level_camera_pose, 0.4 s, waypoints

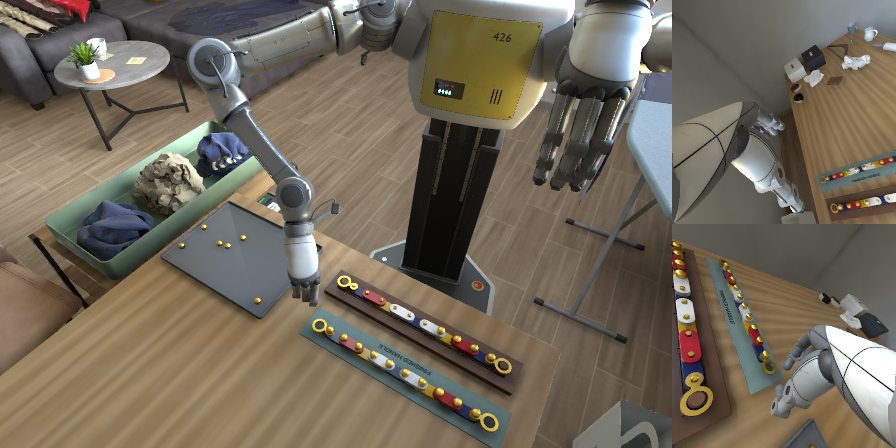R -62 778 558, 1 100 -1, 11 -1 -99, 14, tips 16 29 122, 17 73 124, 7 47 80, -11 44 71. L 252 281 411, 0 100 0, 37 0 93, 104, tips 9 10 133, 25 -112 135, 6 -113 135, -11 -113 131. Base. Camera 863, -1 71 71, 100 1 0
R485694389501600499511499401014t500500500i500500500m500500500r500500500 L563570353500600500537500593104t500500500i500500500m500500500r500500500 B500500500

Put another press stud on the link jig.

R451700397500600500511500401014r500500499
